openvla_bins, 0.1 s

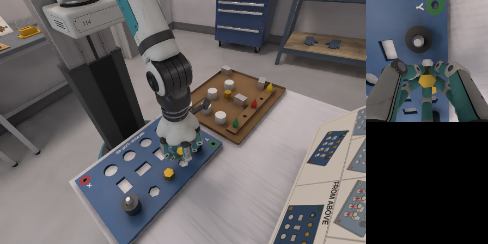R -4 83 533, 8 69 72, -25 71 -66, 22, tips 0 -20 145, 18 -5 145, 11 15 145, -11 15 145, -18 -5 146. Camera 513, -8 -70 -71

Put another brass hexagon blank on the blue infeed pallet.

128 132 132 128 128 128 12 128 128 128 128 128 128 127 129 129 128 129 129 128 127 128
